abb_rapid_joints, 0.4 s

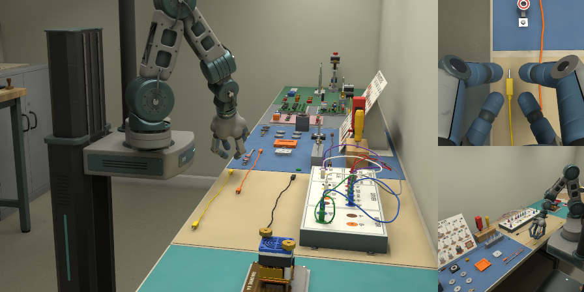R joints 69 -102 8 147 -26 6 86, 291 132 78, 0 52 -85, 71 -61 -37, 33, tips 0 -26 157, 26 0 157, 0 26 157, -26 0 158. Torso joints 556. Base. Camera 617 -1551 525, -21 95 -24, 98 22 1
MoveAbsJ [68.5,-102.1,8.3,146.6,-25.6,5.6,85.8], vmax, fine, tool0;
g_MoveTo 32.6;
Set_thumb [0.0,-25.9,157.3];
Set_index [25.7,0.0,157.4];
Set_middle [0.0,25.7,157.5];
Set_ring [-25.8,0.0,157.7];
Set_torso [555.7];
Set_base [0.0,0.0,0.0];

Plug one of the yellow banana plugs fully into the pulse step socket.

MoveAbsJ [71.2,-104.4,12.2,145.2,-25.9,3.3,84.5], vmax, fine, tool0;
g_MoveTo 32.4;
Set_thumb [0.0,-25.8,157.3];
Set_index [26.0,0.0,157.6];
Set_middle [0.0,25.8,158.2];
Set_ring [-26.1,0.0,157.8];
